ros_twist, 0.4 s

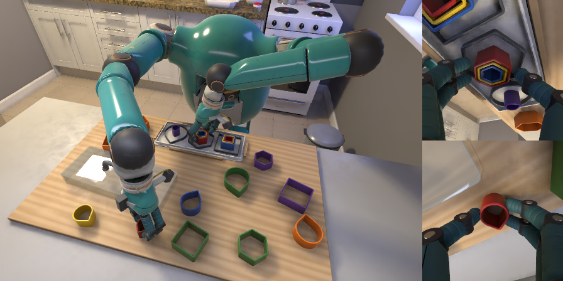R 677 -60 903, 7 -5 -100, 50 87 0, 27, tips 0 -22 145, 12 23 146, -12 22 146. L 342 -10 911, -15 -24 -96, 86 -50 -1, 54, tips 0 36 145, 12 -35 147, -12 -35 147. Base. Camera 906 135 1424, -72 -14 -68, -23 97 4

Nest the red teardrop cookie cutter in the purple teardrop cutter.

right_twist: {linear: {x: -0.055, y: -0.007, z: 0.095}, angular: {x: 0.00, y: 0.00, z: 0.05}}
right_gripper: {position: 0.012}
right_thumb: {thumb_x: 0.000, thumb_y: -0.008, thumb_z: 0.003}
right_index: {index_x: 0.000, index_y: 0.008, index_z: 0.003}
right_middle: {middle_x: 0.000, middle_y: 0.006, middle_z: 0.001}
left_twist: {linear: {x: 0.007, y: 0.030, z: 0.081}, angular: {x: 0.03, y: -0.01, z: 0.02}}
left_gripper: {position: 0.060}
left_thumb: {thumb_x: 0.000, thumb_y: 0.009, thumb_z: 0.000}
left_index: {index_x: 0.000, index_y: -0.009, index_z: 0.000}
left_middle: {middle_x: 0.000, middle_y: -0.009, middle_z: 0.000}
cmd_vel: {linear: {x: 0.000, y: 0.000}, angular: {z: 0.000}}
